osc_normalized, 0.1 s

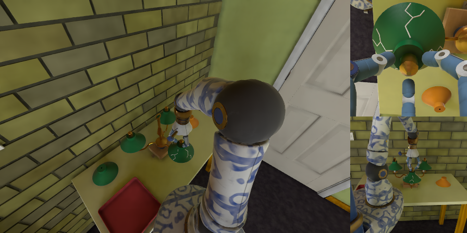R 410 -12 239, 0 0 -100, 99 15 0, 40, tips 0 -28 146, 24 14 146, -24 14 147. Base. Camera 19 129 813, 69 -19 -70, -27 -96 0

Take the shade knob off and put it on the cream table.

[0.000, 0.000, 0.000, 0.000, 0.000, -0.309, 0.44, 0.000, 0.000, 0.000, 0.000, 0.000, 0.000, 0.000, 0.000, 0.000, 0.000, 0.000, 0.000]
